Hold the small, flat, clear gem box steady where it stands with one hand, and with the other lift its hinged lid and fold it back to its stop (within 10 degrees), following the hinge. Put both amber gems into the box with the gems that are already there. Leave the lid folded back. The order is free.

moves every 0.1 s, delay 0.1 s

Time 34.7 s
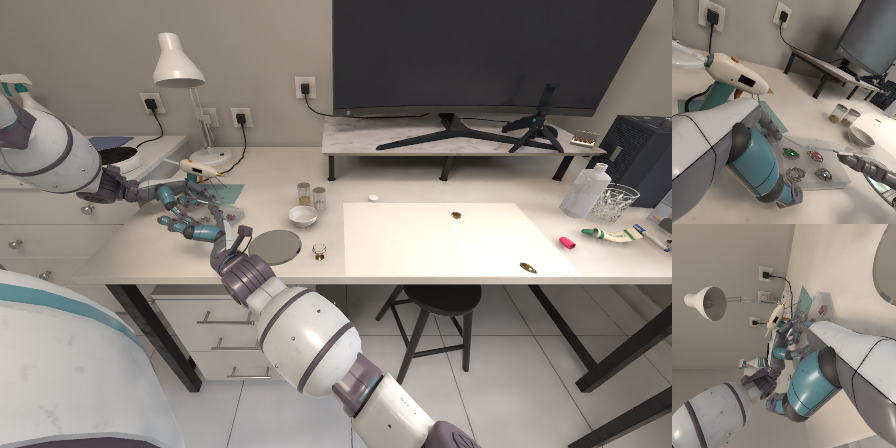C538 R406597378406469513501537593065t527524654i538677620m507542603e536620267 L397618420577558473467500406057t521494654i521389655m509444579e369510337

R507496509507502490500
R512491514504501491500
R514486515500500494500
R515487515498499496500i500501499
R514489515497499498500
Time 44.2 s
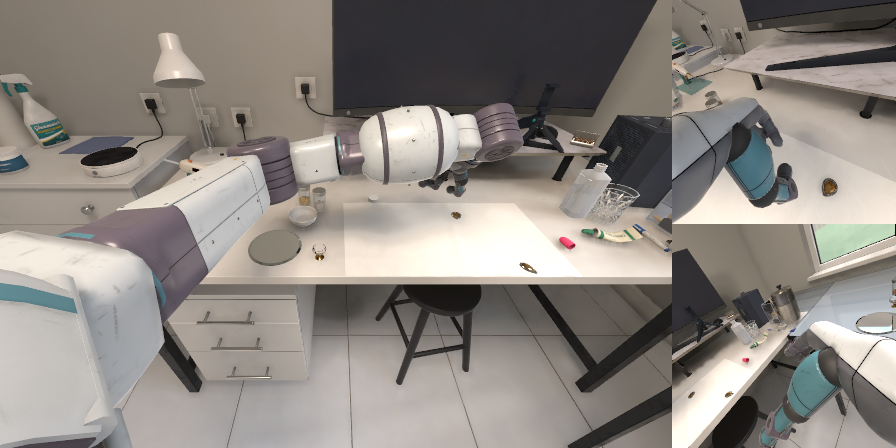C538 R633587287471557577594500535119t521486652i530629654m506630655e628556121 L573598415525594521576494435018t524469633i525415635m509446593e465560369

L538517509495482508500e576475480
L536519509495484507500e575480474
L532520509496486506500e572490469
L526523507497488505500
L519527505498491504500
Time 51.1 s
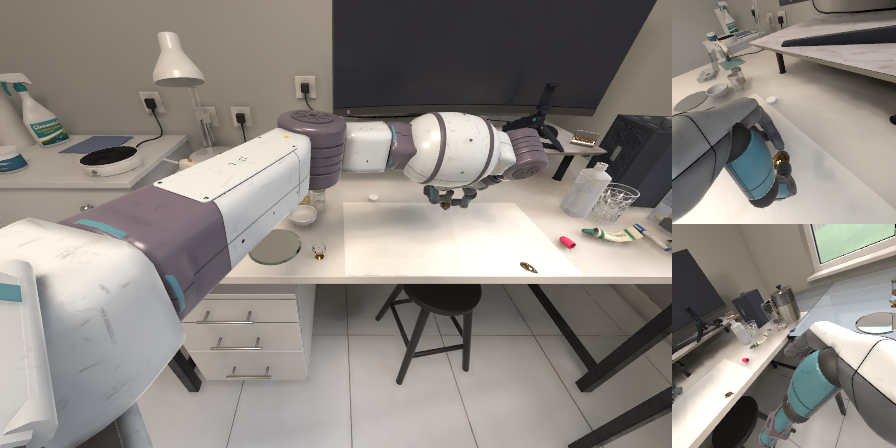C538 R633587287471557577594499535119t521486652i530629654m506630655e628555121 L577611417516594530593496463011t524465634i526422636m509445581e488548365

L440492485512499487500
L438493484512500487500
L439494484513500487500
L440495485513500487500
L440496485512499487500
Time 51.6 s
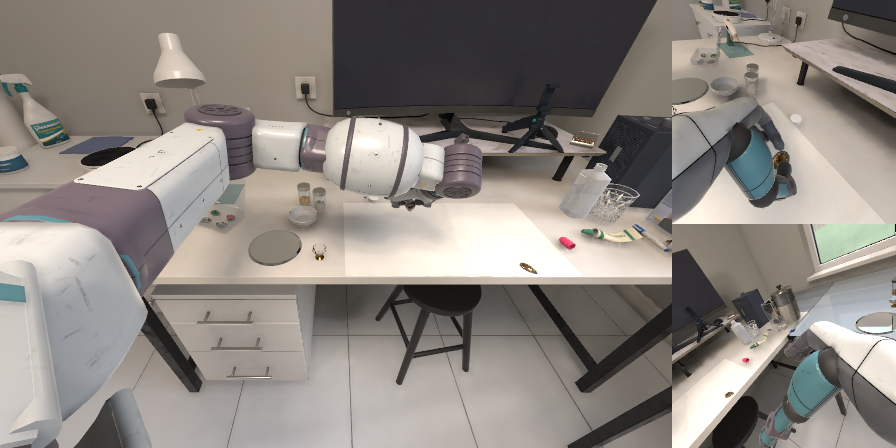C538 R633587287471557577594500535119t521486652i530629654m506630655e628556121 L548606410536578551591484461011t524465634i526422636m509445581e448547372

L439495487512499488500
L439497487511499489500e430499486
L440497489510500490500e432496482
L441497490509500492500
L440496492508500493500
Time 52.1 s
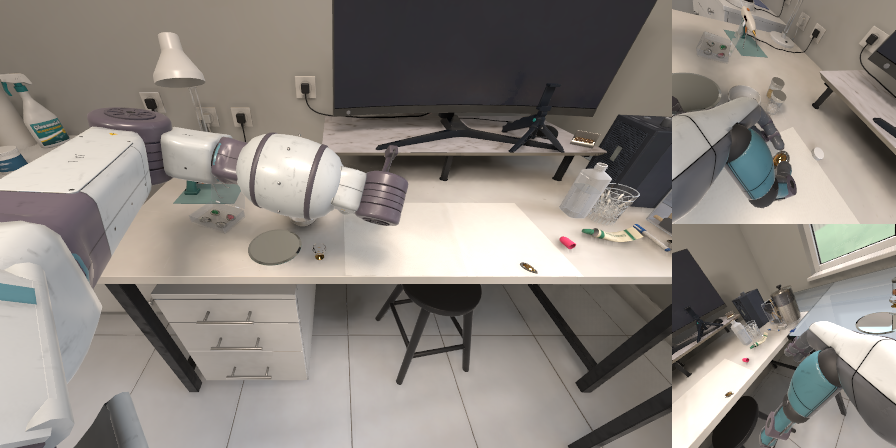C538 R633587287471557577594500535119t521486652i530629654m506630655e628555121 L518602404549558565587474458011t524465634i526422636m509445581e411547366

L440497494506499495500
L440498495504500496500
L441498497
L440498500501500500500
L440498502498500503500
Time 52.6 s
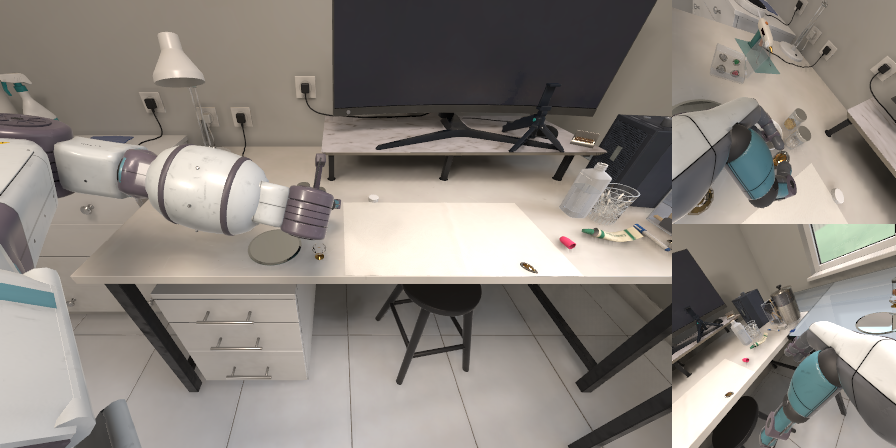C538 R633587287471557577594499535119t521486652i530629654m506630655e628556121 L488601402553549569585472456011t524465634i526422636m509445581e379545350

L440499505495500506500
L441499507493500508500
L442500509491500510500
L444500511488501512500
L446501513486501513500e477494469
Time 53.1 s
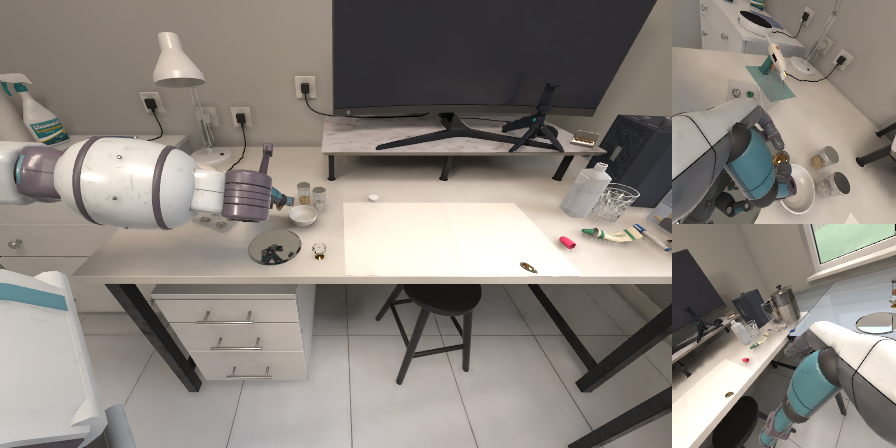C538 R633587287471557577594499535119t521486652i530629654m506630655e628556121 L458601404546562563588478458011t524465634i526422636m509445581e355539328

L449502515486500514500
L452503516486500515500
L454505516486501515500
L454506516486501515500
L456508515486500515500e501499501
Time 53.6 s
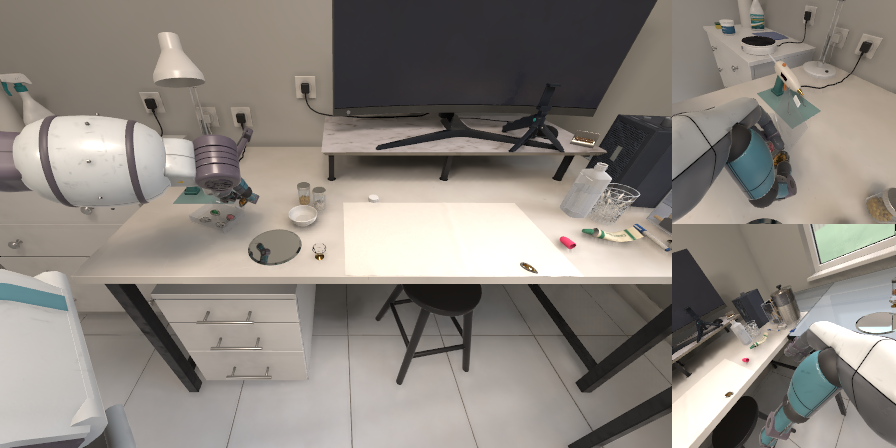C538 R633587287471557577594500535119t521486652i530629654m506630655e628556121 L432604411529585544591490460011t524465634i526422636m509445581e348535317

L458510515487500514500e503501504
L464514515488500513500e503501506
L470518513491500511500
L481520510494500508500
L490520507497500504500
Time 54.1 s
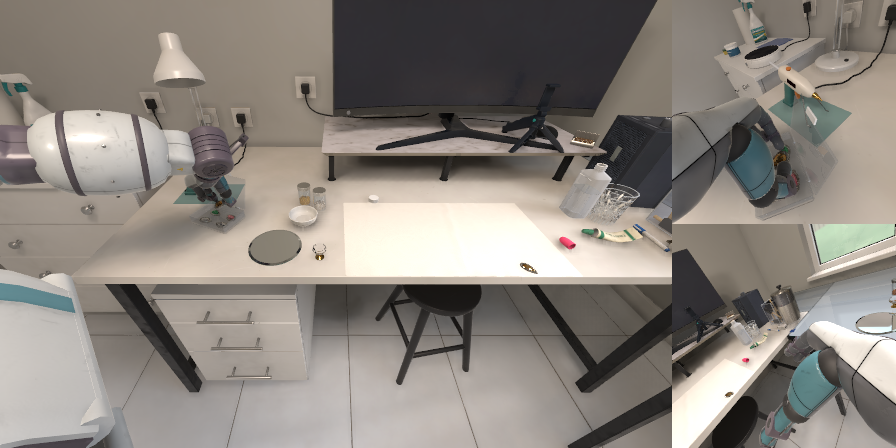C538 R633587287472557577594499535119t521486652i530629654m506630655e629556121 L413611417509596525592501461011t524465634i526422636m509445581e349535318

L497515504
L499508502500500501500
hold
hold
hold
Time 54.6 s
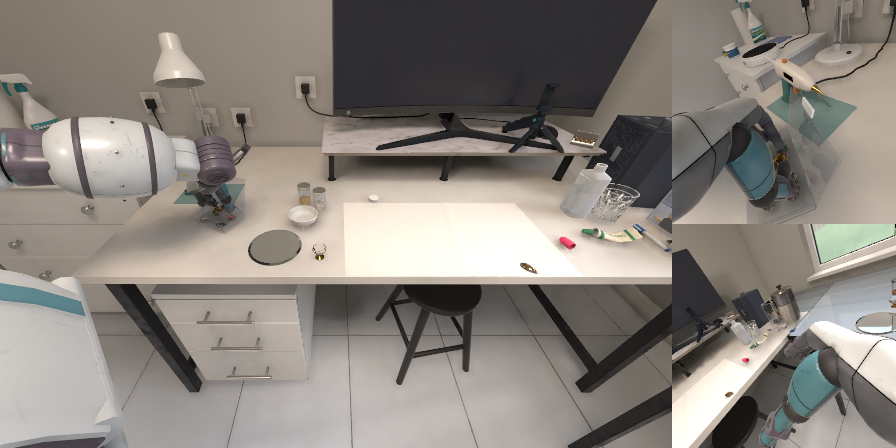C538 R633587287472557577594499535119t521486652i530629654m506630655e628556121 L412616419507597523592503461011t524465634i526422636m509445581e350535321

hold
L501502499
L501504499
L501505499
L500505500
L500506500
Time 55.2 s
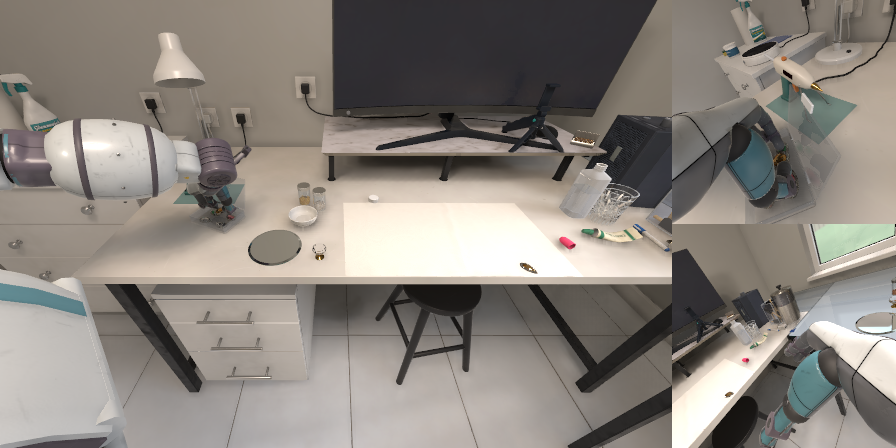C538 R633587287472557577594499535119t521486652i530629654m506630655e628556121 L412618418507597523592503461011t524465634i526422636m509445581e351535321

L500506500
L500505499
L500505499
L500505500
L500506500
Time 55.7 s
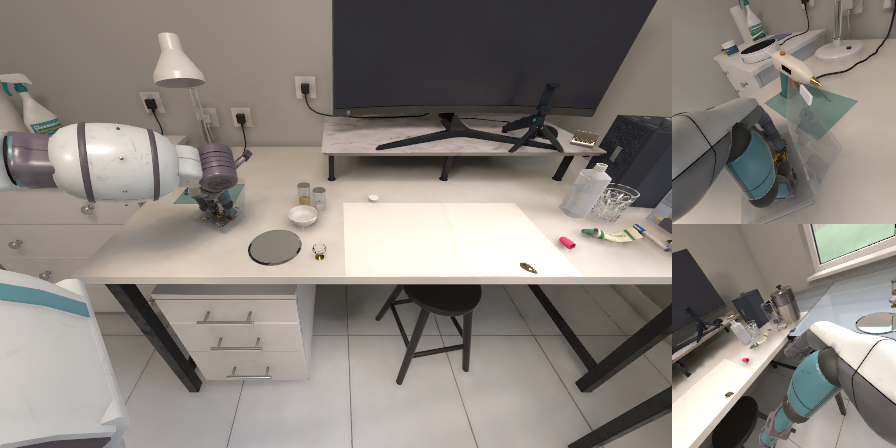C538 R633587287472557577594499535119t521486652i530629654m506630655e628556121 L412620418507597523592503461011t524465634i526422636m509445581e351535322

L500506500
L500506500
L500500500
hold
hold
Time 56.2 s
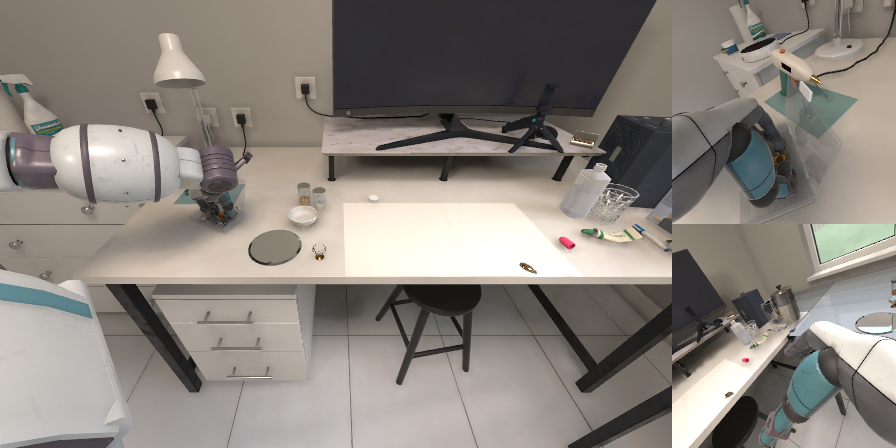C538 R633587287471557577594500535119t521486652i530629654m506630655e628556121 L412621418507597523592503461011t525465633i526422636m509445581e351535322

hold
hold
hold
Lt500498500i501503499
Lt500499500i500501500
Lt500501500i500499500
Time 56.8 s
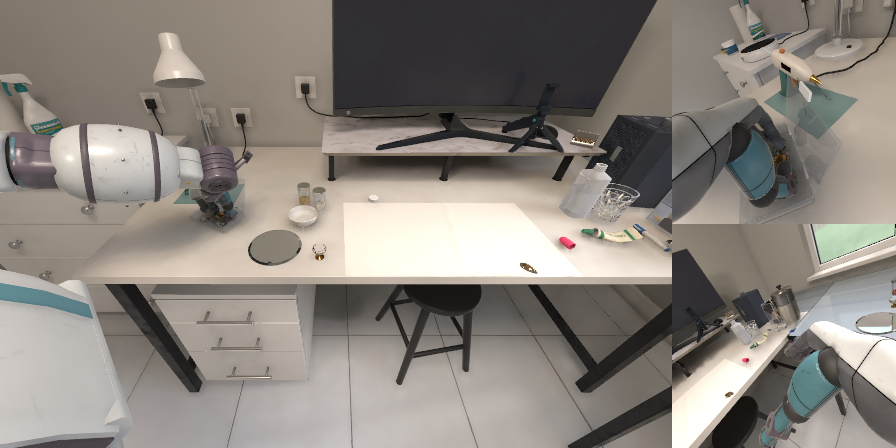C538 R633587287472557577594499535119t521486652i530629654m506630655e628556121 L412621418507597523592503461011t525465634i526422636m509445581e351535322

hold
Lt500502500i500498500
Lt500502500
Lt500503500i499498500
hold
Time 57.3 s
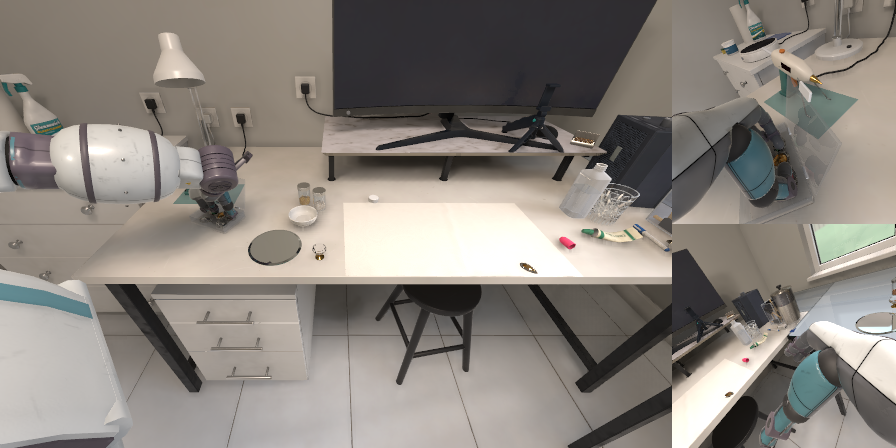C538 R633587287472557577594499535119t521486652i530629654m506630655e628556121 L412621418507597523592503461014t525467633i526420636m509445581e351535322

L499494499
L499484498i500499500
L504473494501502498500t500499500i500498500m500500503
L515468488503506494500t500498500m500500507
L526469484505511491500t500498500i500499499m500500508e485497477
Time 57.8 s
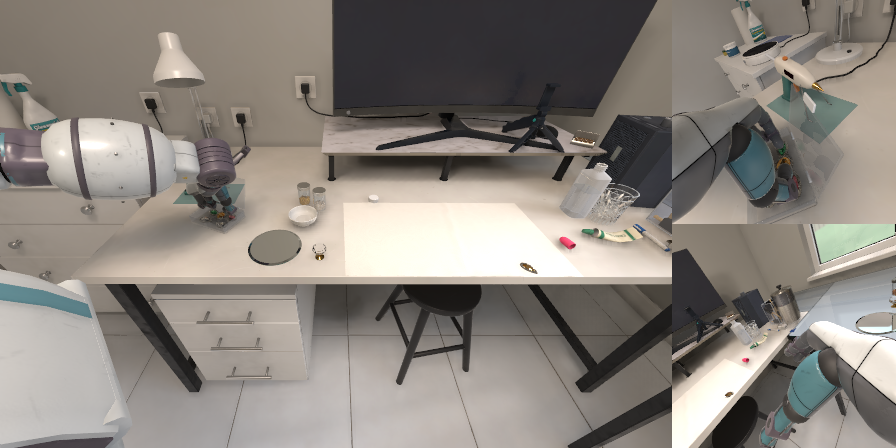C538 R633587287471557577594499535119t521486652i530629654m506630655e628556121 L412616417508597524592502460017t525469633i526418636m509445582e350534320

L534476481506514489500t500498500m500500507e486499477
L538482482506515488500e486500478
L539487482506515487500m500500502e487499479
L539488482507516487500m500500501e489500480
L539490482507516487500m500500501e489501481
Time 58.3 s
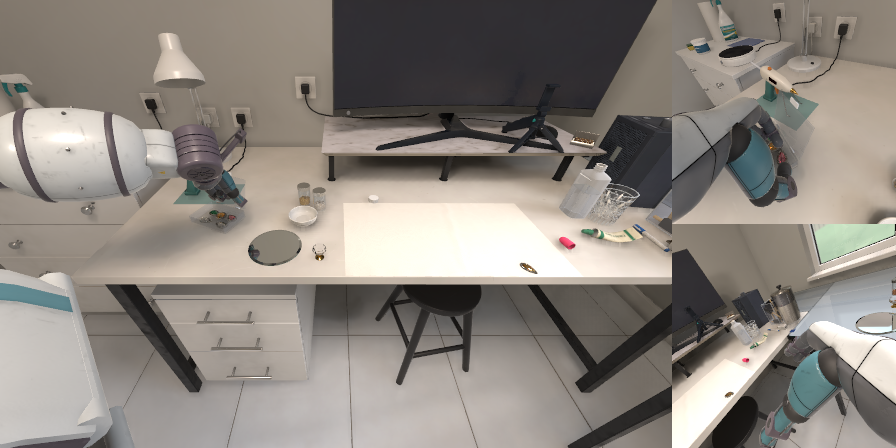C538 R633587287471557577594499535119t521486652i530629654m506630655e628556121 L430604409531591529580492440015t525466633i526417635m509446592e344533310

L539490482506516487500e492502484
L540492483506516486500e493502486
L540494483506516486500e495502489
L541493484507516487500e497506493
L543493483507517488500
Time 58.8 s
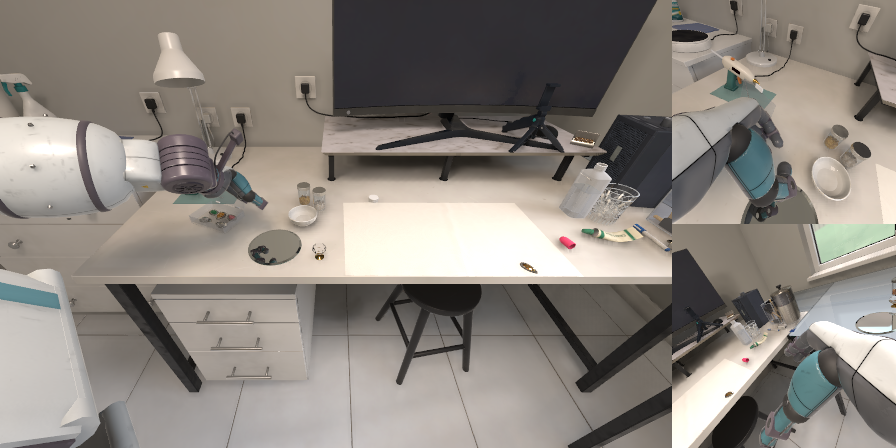C538 R633587287472557577594499535119t521486652i530629654m506630655e628556121 L451598400557578527558485420014t525466633i526417635m509446593e340533303

L544495483507517488500
L547495484507518489500
L551496484507518490500
L555496485507518492500e512510524
L556497485506518494500e516511529
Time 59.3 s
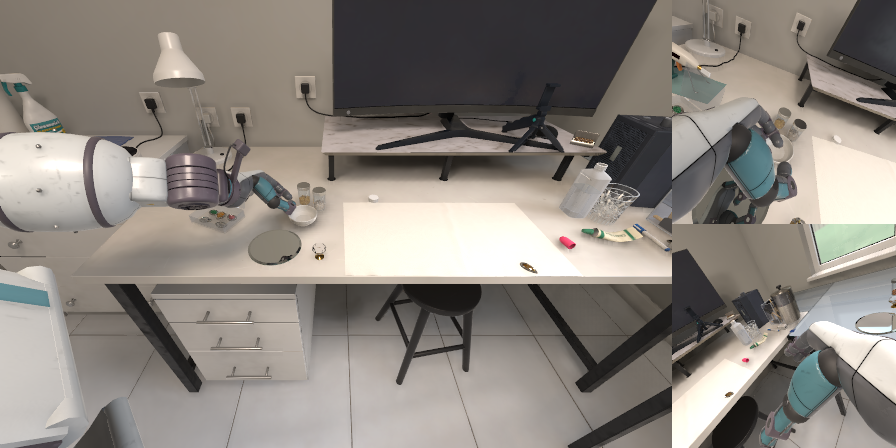C538 R633587287472557577594499535119t521486652i530629654m506630655e629556121 L475594391576563515530488405014t525466633i526417635m509446593e341536306

L557497486507519497500e520509534
L558498486507519498500e525506538
L560498487507518500500e529505542
L560499488507517501500
L560499489507516503500
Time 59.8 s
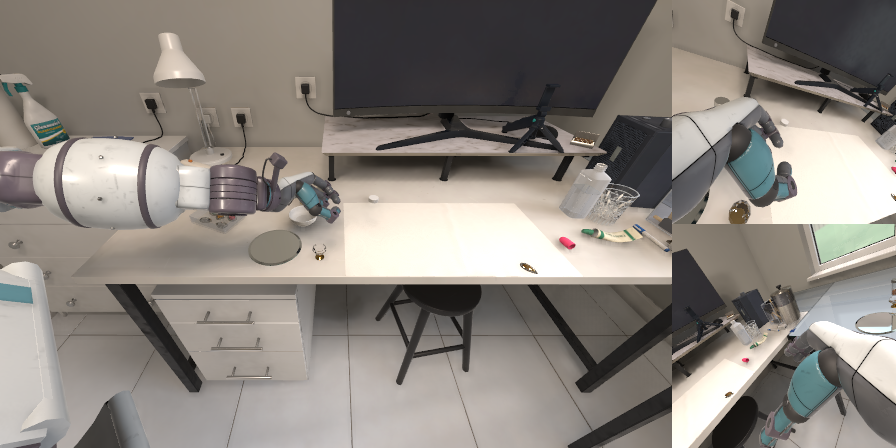C538 R633587287472557577594499535119t521486652i530629654m506630655e629556121 L504593384581559498498498400014t525466633i526417635m509446593e352540324

L560500490507516505500
L561501490507516507500
L562501490508515508500
L561502490508514510500
L561502491508514511500e561499540
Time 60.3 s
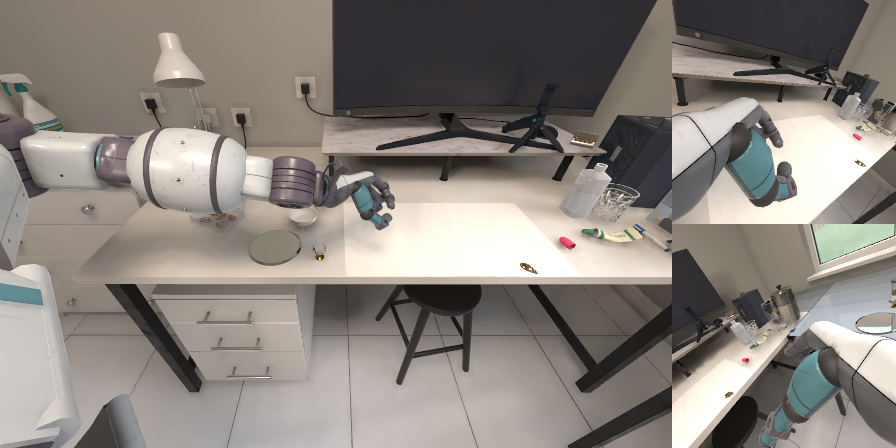C538 R633587287472557577594499535119t521486652i530629654m506630655e629556121 L534593378572568484470509405014t525466633i526417635m509446593e374543346

L562502492509513512500
L562502492509513512500
L562505491509513513500
L561505492509512514500e574489525
L561506492509512514500e577483521
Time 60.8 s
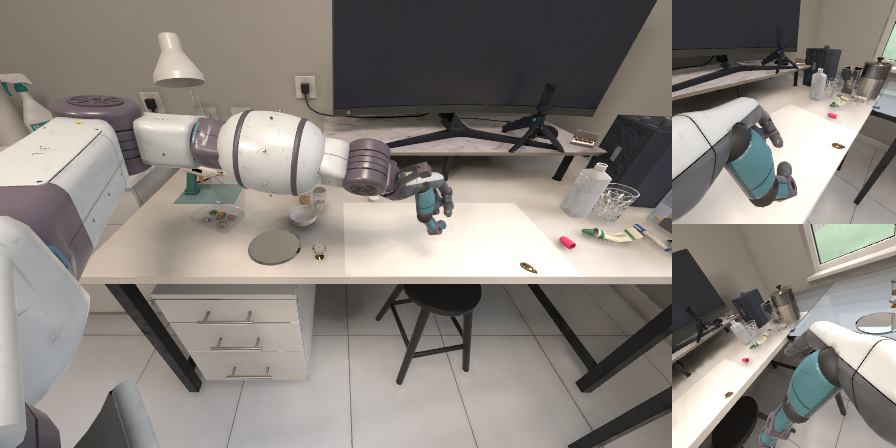C538 R633587287472557577594499535119t521486652i530629654m506630655e628556121 L564595373551583479446513417014t525466633i526417635m509446593e407541364

L562507492510512513500
L561511491510512513500
L562510491509512513500
L557516491509512513500
L553519492508511512500e573490494
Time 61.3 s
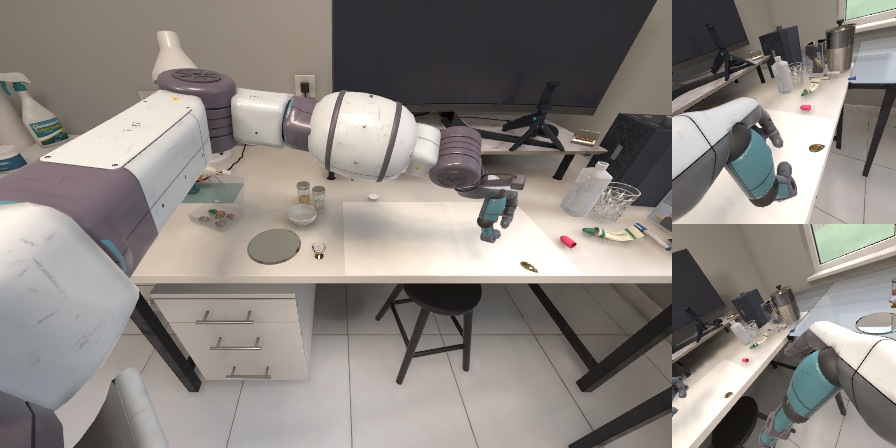C538 R633586287472557577594499535119t521486652i530629654m506630655e628555121 L594600369525595485426509433014t525466633i526417635m509446593e446533372

L544524493507508509500
L532526496505506506500
L518529497504504504500
L508524500
L502518500
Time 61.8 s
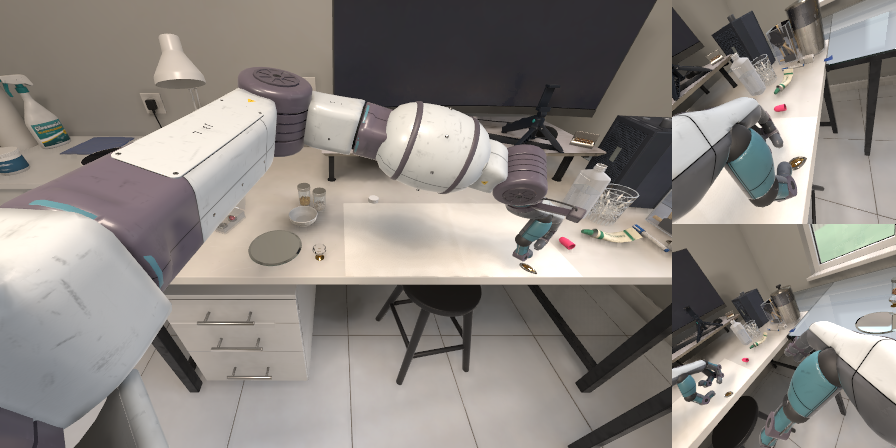C538 R633588287471557577594500535119t521486652i530629654m506630655e628556121 L614613367508599492416503445014t525466633i526417635m509446593e474534369

hold
hold
hold
hold
L500501500
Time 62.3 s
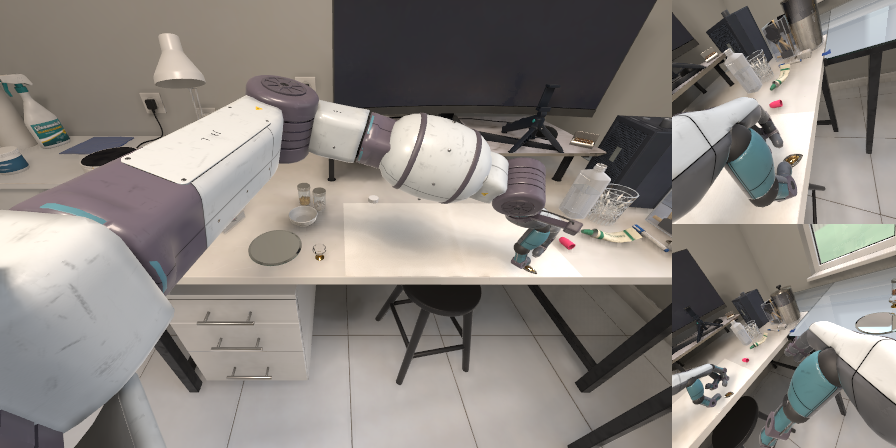C538 R633588287472557577594499535119t521486652i530629654m506630655e628556121 L614617367508599493416503445014t525466633i526417635m509446593e476536369

hold
L500501499
L500503499
L501505499
L501506499
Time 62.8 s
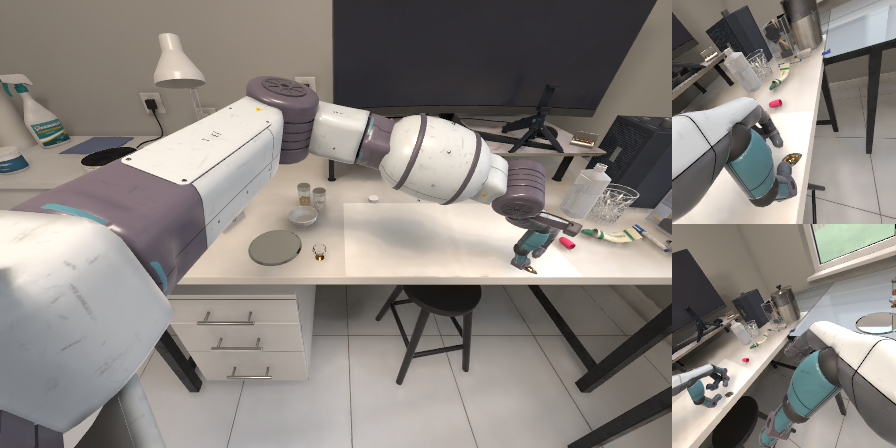C538 R633588287472557577594499535119t521486652i530629654m506630655e629556121 L614618367508599493416503445014t525466633i526417635m509446593e476537369

L501505499
L500505500
L500505500
L500506500
L501506499
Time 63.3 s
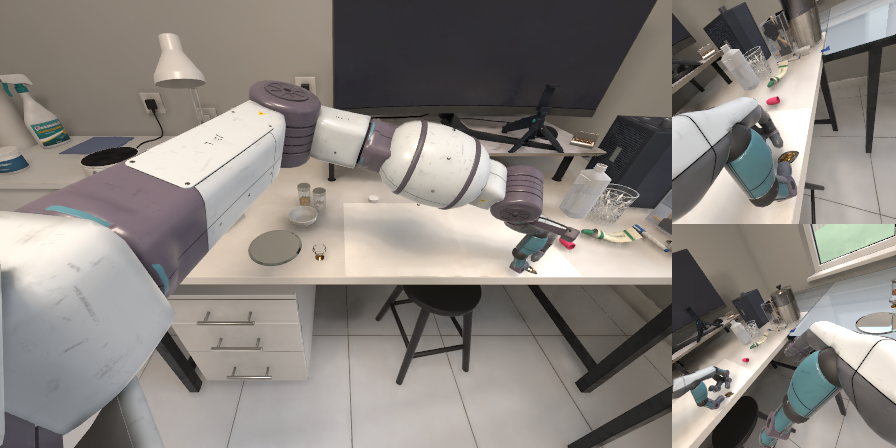C538 R633588287472557577594499535119t521486652i530629654m506630655e629556121 L615621366508599493416503445014t525466633i526417635m509446593e476538369

L501506499
L500505499
L500505500
L500506500
L500506500
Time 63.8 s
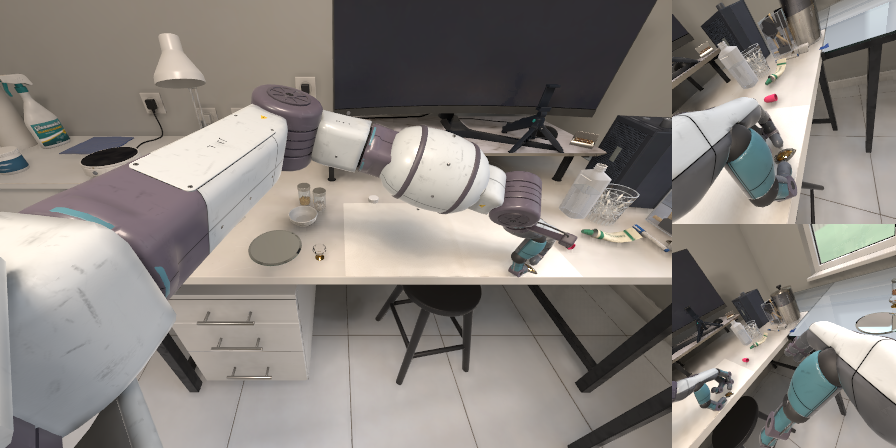C538 R633588287472557577594499535119t521486652i530629654m506630655e629556121 L615624366508599493416503445014t525466633i526417635m509446593e477540369

L500500500
hold
Lt499501501
hold
hold
hold
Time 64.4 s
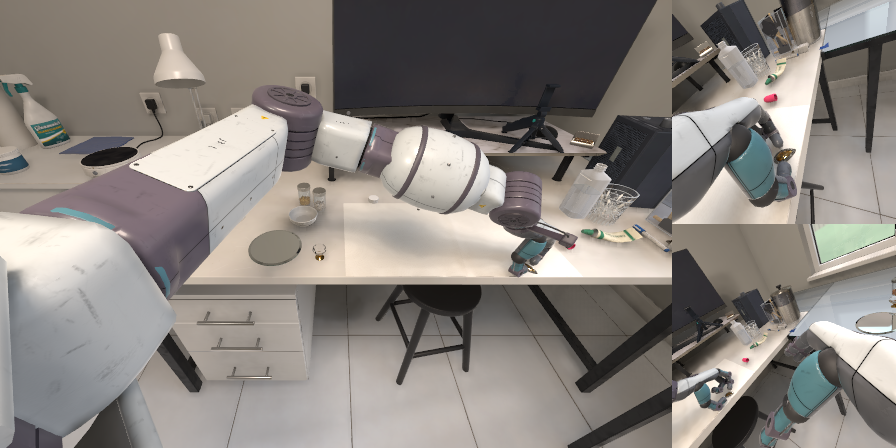C538 R633588287472557577594499535119t521486652i530629654m506630655e629556121 L615624366508599493416503445014t524466633i526417635m509446593e477540369

L499500500t500501500
hold
L500499500
hold
hold
hold
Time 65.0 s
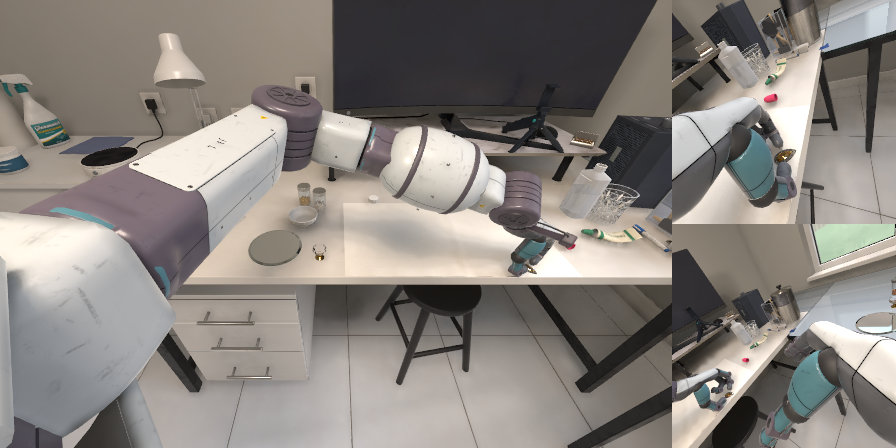C538 R633588287472557577594499535119t521486652i530629654m506630655e628556121 L615623366508599493416503445015t524467633i526417635m509446593e477540369

Lt500498500i500501500
Lt500495500i500505500
hold
Li500505500
Li500505500
Lt500499500i500505500
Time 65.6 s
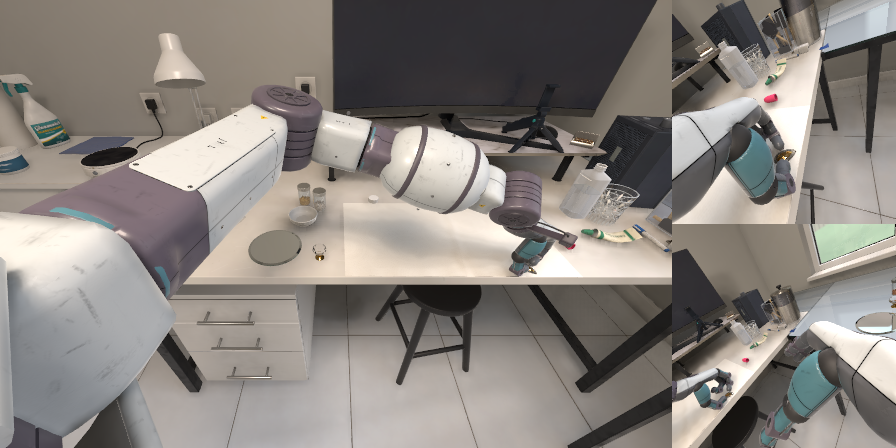C538 R633588287472557577594499535119t521486652i530629654m506630655e628556121 L615623366508599493416503445007t524462633i526423635m509446593e477540369

Lt500498500i500505500
Lt500500499i500501499
Lt501498498i501502498m500500497
Lm500501496
Lt501496499i501504499m500500496
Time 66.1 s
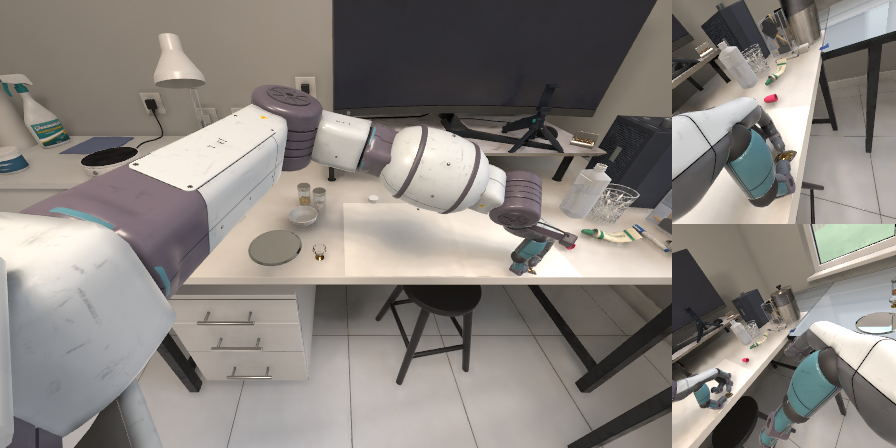C538 R633588287472557577594499535119t521486652i530629654m506630655e628556121 L615623366508599493416503445007t524462633i527425635m509446591e477540369

Lt500496499i500504499m500500496
Lm500500496
Lm500500496
hold
Lm500500497
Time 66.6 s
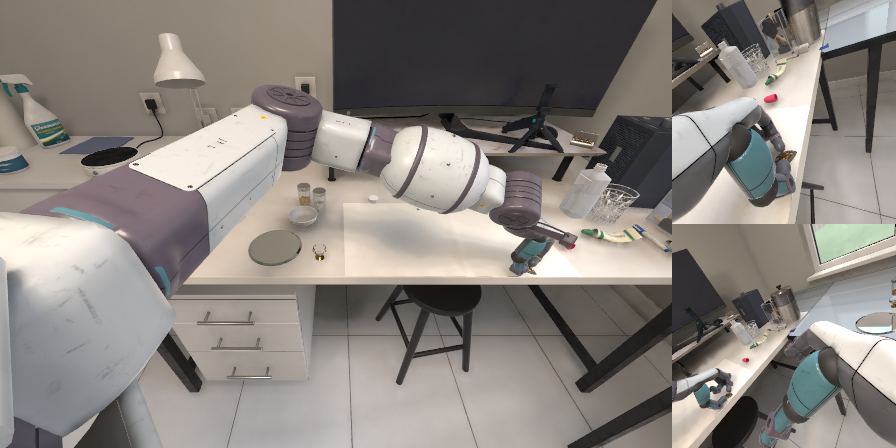C538 R633588287472557577594499535119t521486652i530629654m506630655e629556121 L615623366508599493416503445006t524462633i527425636m509446584e477540369

L500496500
L500488500m500499497
L492480503498498499500
L477476508496495496500
L461478514495490492500
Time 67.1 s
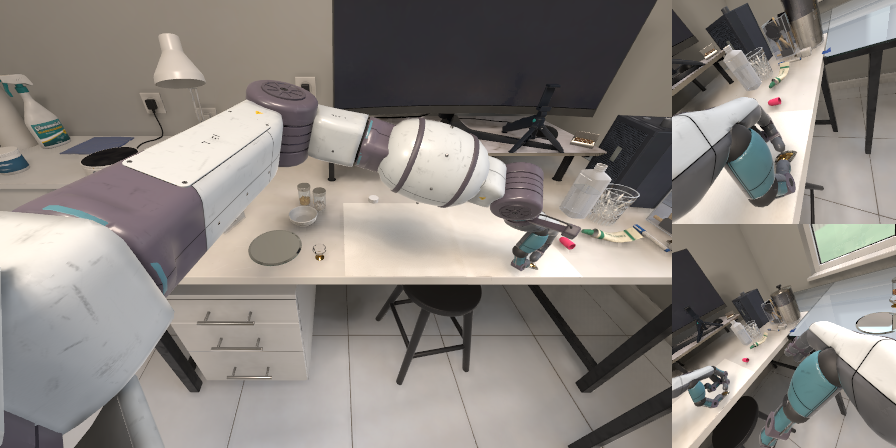C538 R633588287471557577594500535119t521486652i530629654m506630655e628556121 L613618367509599492417503444007t524462633i527425636m509445581e475538369

L449483517493487489500
L444489517492486488500e429508505
L442492518491485488500e426509501
L442494517491485488500e428512496
L441496518491485489500e429513492
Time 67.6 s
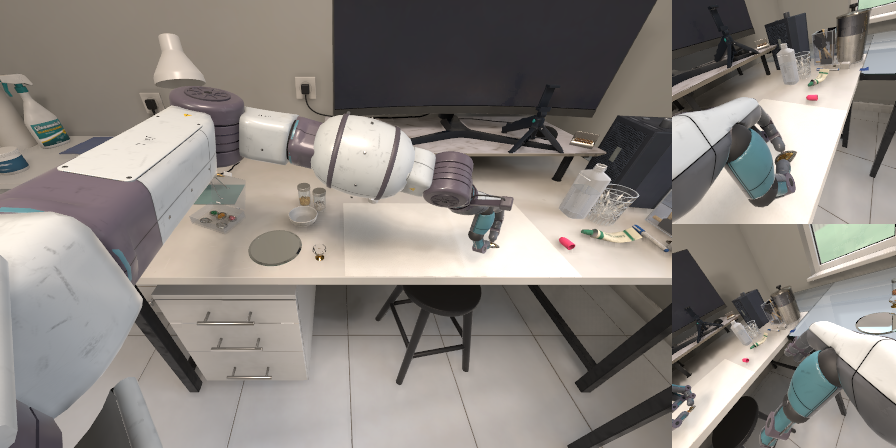C538 R633588287471557577594500535119t521486652i530629654m506630655e628556121 L588610374531594485434510425007t524462633i527425636m509445580e443540372

L442495518492485488500e432510488
L442497517492485488500
L442498517492485489500
L442497517491485489500
L440498516492484490500
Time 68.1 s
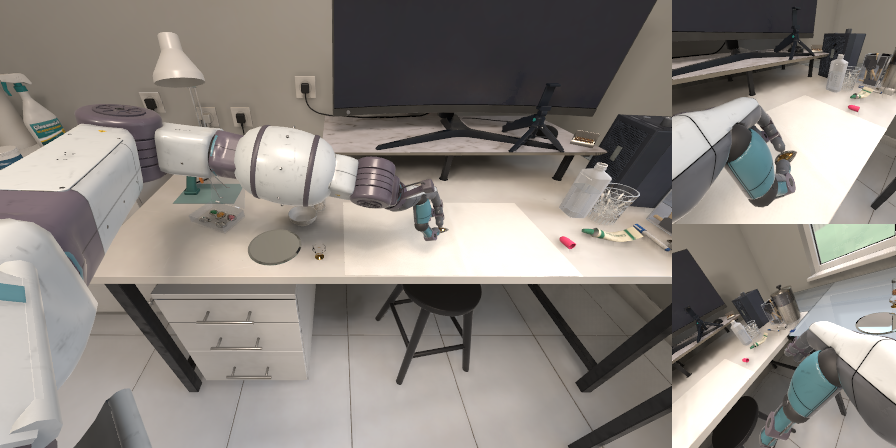C538 R633587287471557577594499535119t521486652i530629654m506630655e628556121 L559607383554583484458510410007t524462633i527426636m509445580e408545365

L440498516492484490500
L440498515493484491500
L441498515493484492500
L441498513493484494500
L441498513493483496500
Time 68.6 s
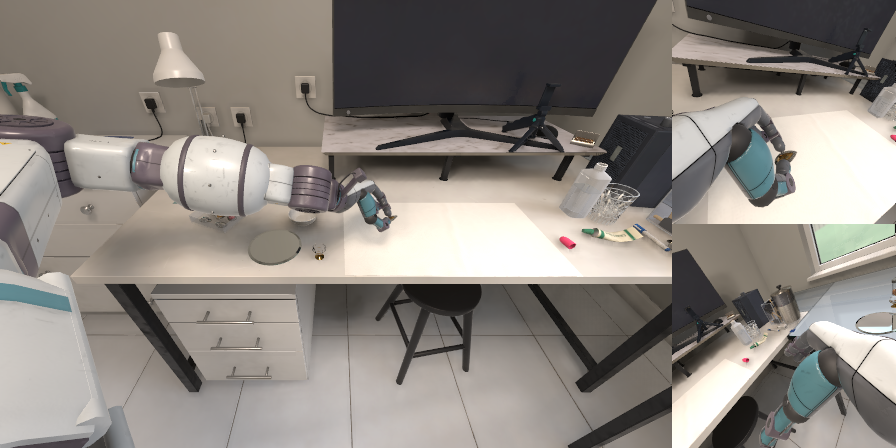C538 R633587287471557577594499535119t521486652i530629654m506630655e628556121 L530605391570571492487502401007t524462633i527426636m509445580e380545350

L441498512493483498500
L441498511493483499500
L441499511494483500500
L441498511494483502500e470492468
L442498510494483504500e472493469
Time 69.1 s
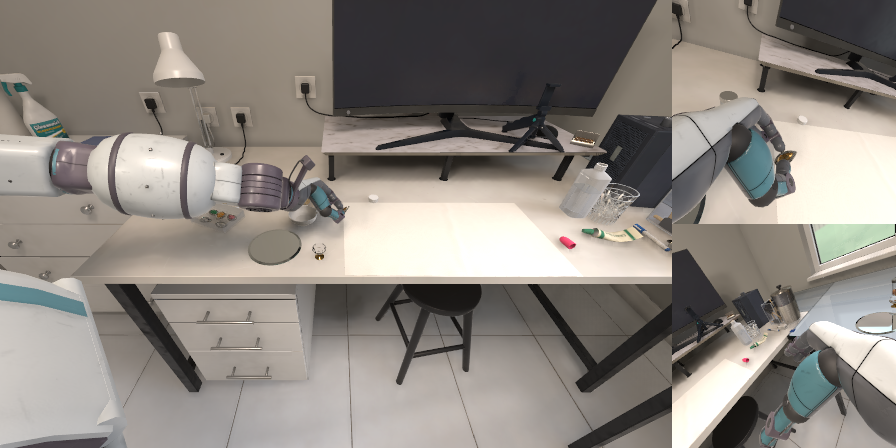C538 R633587287471557577594499535119t521486652i530629654m506630655e628556121 L500604397573568506517491402007t524462633i527426636m509445580e360539334

L442498508494483506500e477495471
L442499508493483508500
L443500507493483509500
L445499507493484510500
L446499506493484512500e491495486
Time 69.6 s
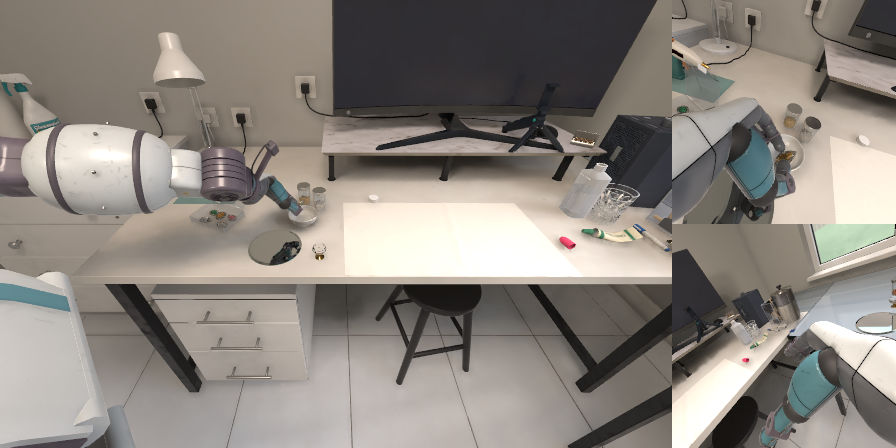C538 R633587287471557577594499535119t521486652i530629654m506630655e628556121 L470603402562577518546484413007t524462633i527426636m509445580e349536319

L447499506493484513500e494497490
L448500505493484514500e495496493
L449502505493485514500e498496496
L450502506493485514500e501497500
L450504506492485514500e500498501
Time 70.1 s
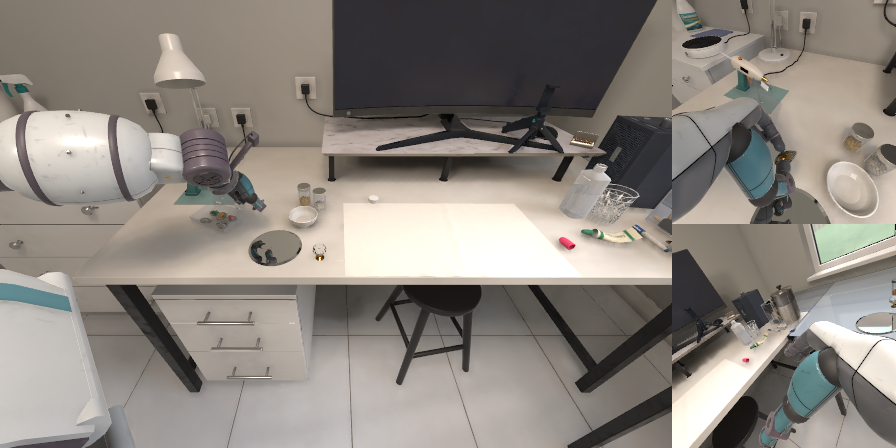C538 R633588287471557577594500535119t521486652i530629654m506630655e628556121 L442604404539589522571487431007t524462633i527426636m509445580e345533312

L450504507493485514500e504498505
L452506507493486514500e504497506
L454509507493486514500e506498509
L460511507494487512500e506500510
L467515507495489510500
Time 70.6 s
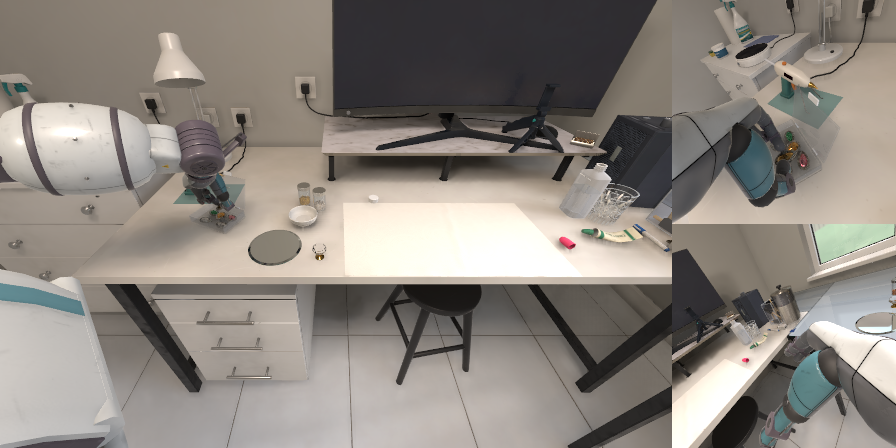C538 R633587287472557577594499535119t521486652i530629654m506630655e628556121 L416607407513598518588497452007t524462633i527426636m509445580e345532313

L477518507496493508500
L488521506497496505500
L496516504
L500508502
L500502500
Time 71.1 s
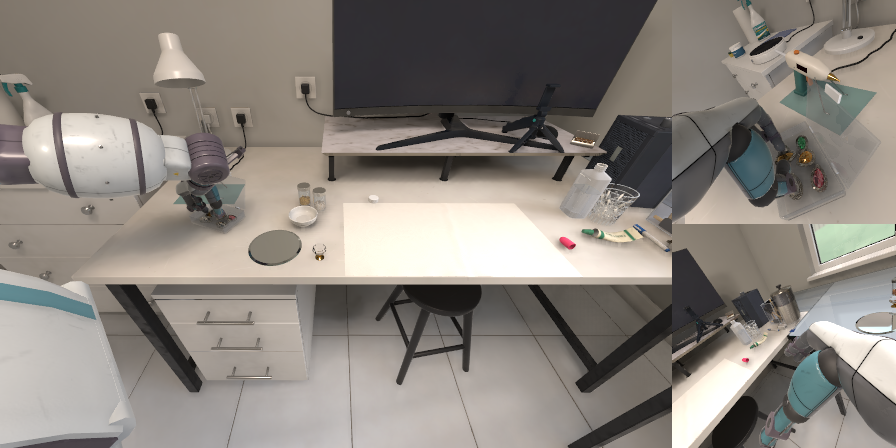C538 R633588287472557577594500535119t521486652i530629654m506630655e628556121 L407616409503599514592503460007t524462633i527426636m509445580e348532317

hold
hold
hold
L501502500
L501504499
L500506499
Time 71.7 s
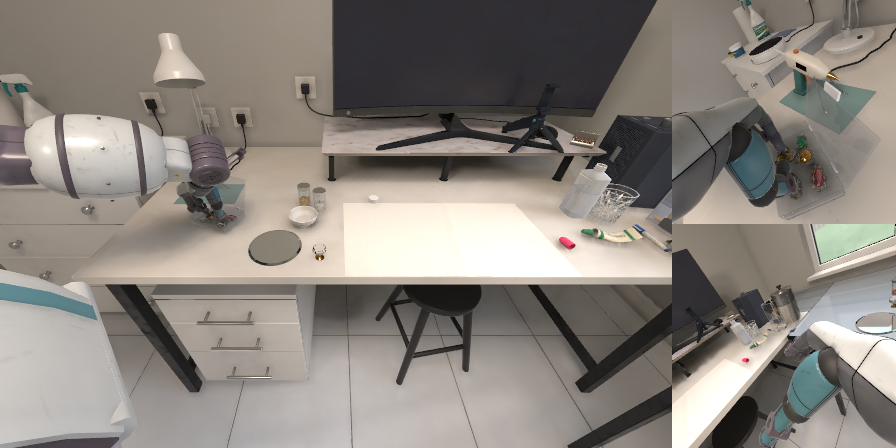C538 R633588287472557577594499535119t521486652i530629654m506630655e629556121 L408616409503599514592503460007t524462633i527426636m509445580e348532318

L500506499
L500506499
L500506499
L500506499
L500506500
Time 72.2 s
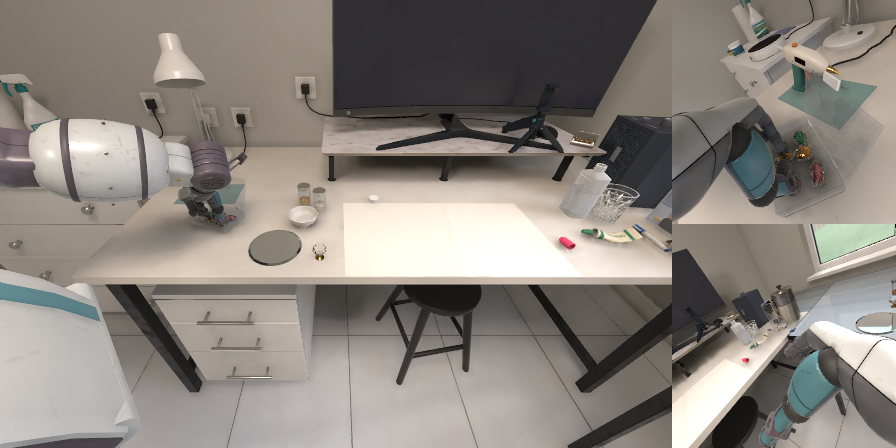C538 R633588287472557577594499535119t521486652i530629654m506630655e628556121 L408619409503599514592503460007t524462633i527426636m509445580e349532318

L500506500
L500506500
L500506500
L500505500
L500500500
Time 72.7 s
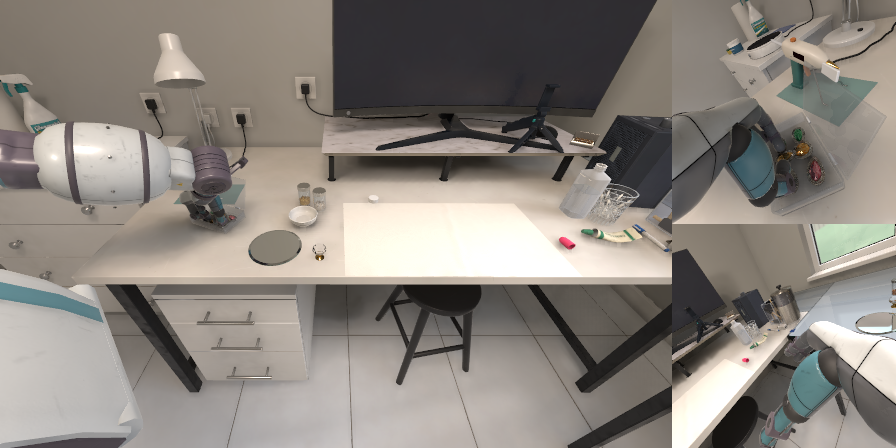C538 R633588287472557577594499535119t521486652i530629654m506630655e628556122 L408622409503599514592503460007t524462633i527425635m509445580e349532319

hold
hold
hold
hold
hold
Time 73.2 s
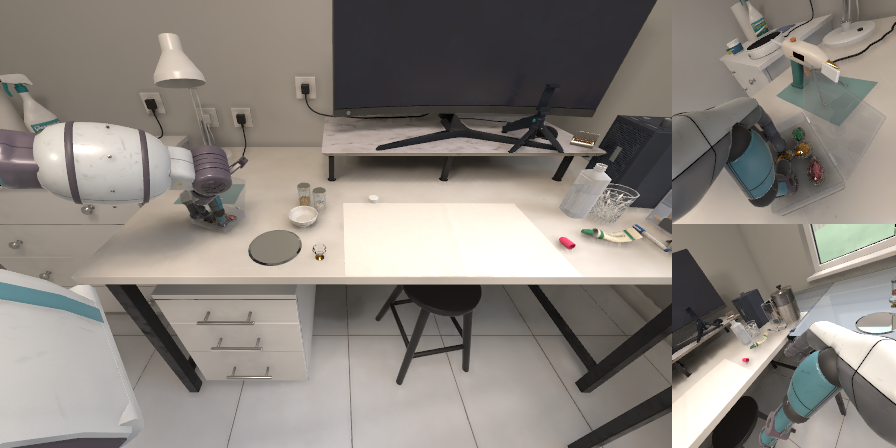C538 R633588287472557577594499535119t521486652i530629654m506630655e628556121 L408621409503599514592503460007t524462633i527425636m509445580e349532319

hold
hold
hold
hold
hold
hold
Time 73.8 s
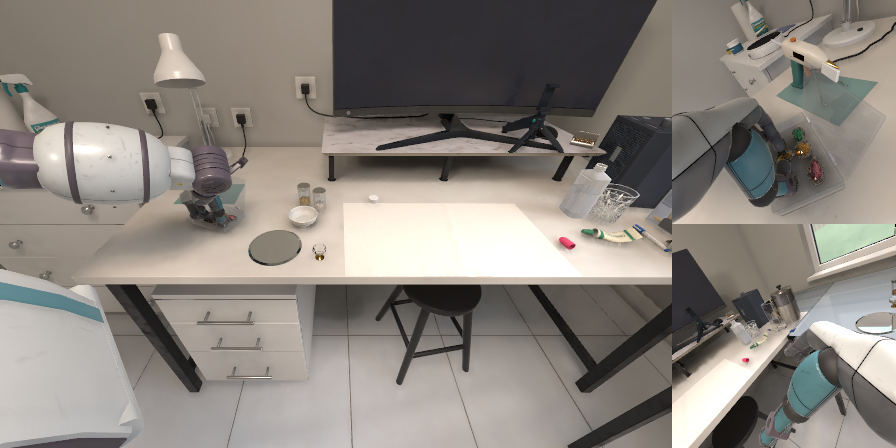C538 R633588287472557577594499535119t521486652i530629654m506630655e628556121 L408621409503599514592503460007t524462633i527425636m509445580e349532319

hold
hold
hold
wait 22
Lt501497499
Lt500499499i500502499
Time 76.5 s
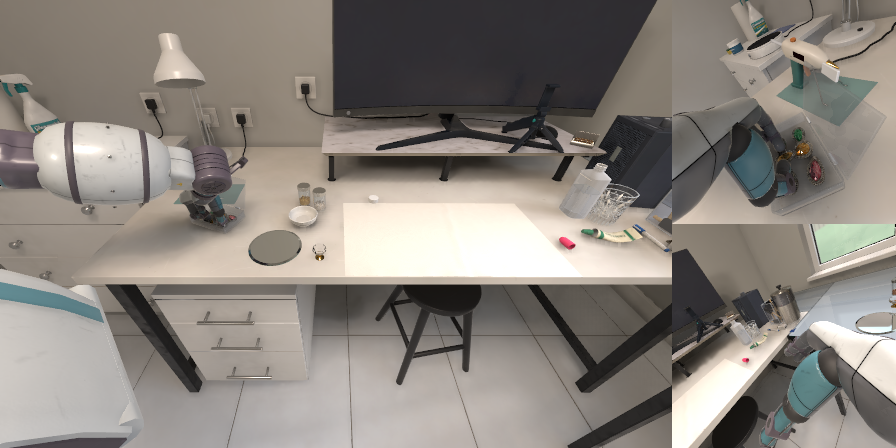C538 R633588287472557577594499535119t521486652i530629654m506630655e628556121 L408621409503599514592503460007t524462633i527425636m509445580e349532319

Lt500501500i500499500
hold
Lt500501500
Lt500502500i500498500
Lt500503500i500497500
